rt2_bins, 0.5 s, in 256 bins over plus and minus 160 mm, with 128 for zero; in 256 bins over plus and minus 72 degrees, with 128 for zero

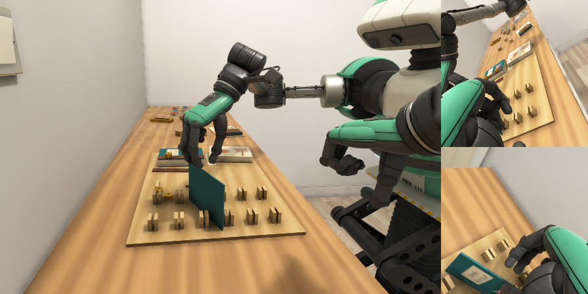R 594 65 135, 1 0 -100, 89 46 0, 20, tips 15 30 124, 23 64 125, 6 64 125, -10 40 66, -21 40 59. L 393 239 159, 5 -25 -97, -20 94 -26, 23, tips 17 -20 106, 17 -73 107, 6 -43 74, -10 -40 66, -21 -39 59. Base. Camera 626 559 330, -12 -94 -32, -99 11 3

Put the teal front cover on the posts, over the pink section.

0 128 129 100 128 128 128 203 128 128 128 128 128 128 128 128 128 128 128 128 128 128 128 128 128 128 128 128 128 192 128 128 128 128 128 128 128 128 128 128 128 128 128 128 128 128 128 128
